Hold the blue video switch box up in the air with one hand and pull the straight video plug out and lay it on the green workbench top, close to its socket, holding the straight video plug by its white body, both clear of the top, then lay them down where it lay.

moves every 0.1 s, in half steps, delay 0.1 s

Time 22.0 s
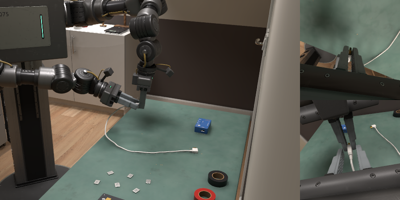C522 R495619536593537493493500400030e371587518 L499621535490600501493500400009e506534594

hold
R496498501 L505502503
R494494501 L516504506500504500500
R488490501 L538510513500506500500
R482484501 L563514521500510500500
R473478501 L584520528500514500500
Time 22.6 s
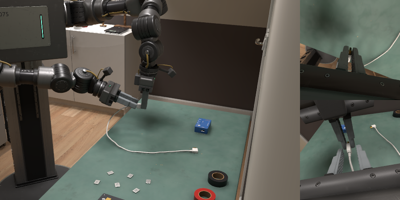C522 R494618536592537493493500400030e370587517 L502622536490600501491500400009e507534594

R468472502 L595522531500516500500
R462464504 L599524532500516500500
R459458502 L600524534500516500500
R459452502500500500540 L600524534500516498500
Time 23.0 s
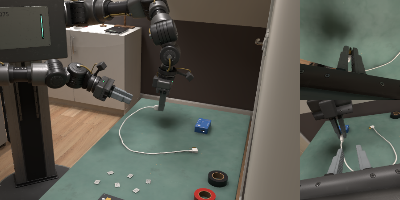C522 R488613536592537493493500400030e365586512 L520626542489599502481500402009e509537596

R460450504500500500540 L597524533500516498500
R462450504500500500540 L588532529500514498500
R464452503500500500540 L574542522500512498500
R469460502500500500540 L550554516500508500500
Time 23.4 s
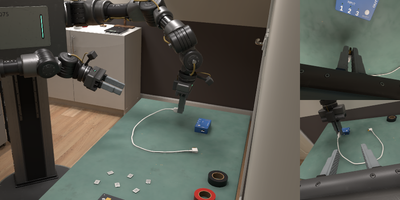C522 R480603537593537493492499400058e360582507 L538631548490599503471500404009e508542593

R476466502500500500537 L525558508e491562473
R484474500 L507552502e492554484
R488482501 L500540500500500498500
L500522500500500498529
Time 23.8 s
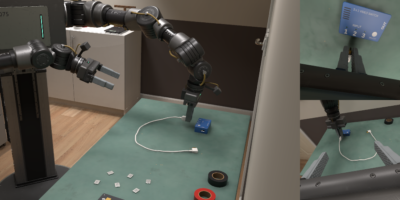C522 R475597537593537493492500400109e358578504 L545642550489599503468500405009e506554588

R496496501 L500510500
hold
hold
hold
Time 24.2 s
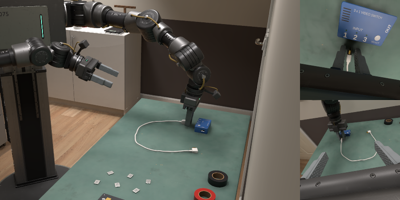C522 R474596537593537493492500400109e357577504 L545645550490599503468500405029e505556588

hold
hold
hold
L500486500
L498470500
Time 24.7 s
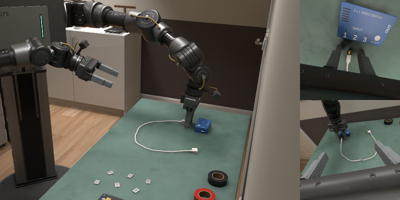C522 R475596537593537493492500400109e357577504 L545645550490599503468500405038e505556588

L496444501
L493420504500500500540
L485400506500500500540
L478394510500500500540
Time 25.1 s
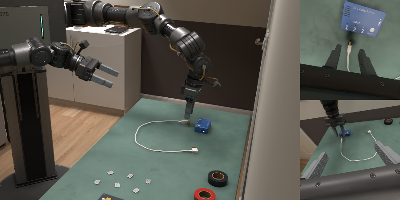C522 R475596537593537493492500400109e357577504 L544633551490599503468499405048e507549590

L472398511500500502540
L472406511500500502540
L477430508502500501526e495442522
L485454506
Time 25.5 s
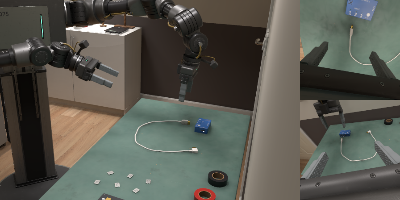C522 R475596537593537493492500400109e357577504 L539614553490599502468499405105e509535598

L493478504
L496492501500500500500
L500500500
hold
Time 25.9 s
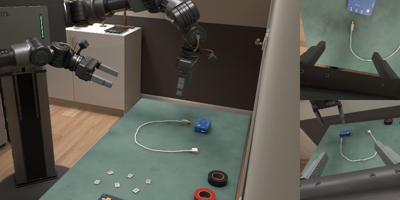C522 R474596537593537493492500400109e357577504 L538609553490599503468500405110e508529600

hold
hold
hold
hold
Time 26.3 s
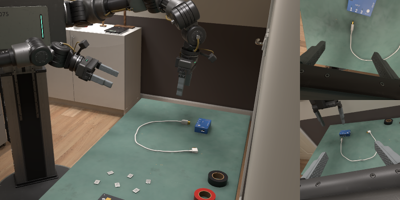C522 R474596537593537493492500400109e357577504 L538610553490599503468500405110e508529600

hold
hold
hold
hold
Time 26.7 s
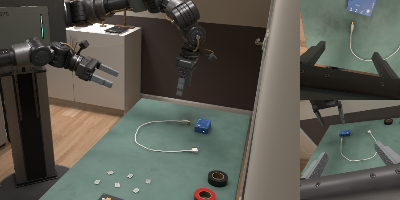C522 R475596537593537493492500400109e357577504 L538610553490599503468500405110e508529600

hold
hold
hold
hold
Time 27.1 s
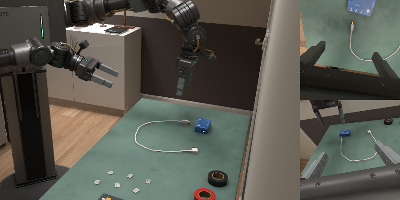C522 R475596537593537493492500400109e357577504 L538610553490599503468500405110e508529600

done
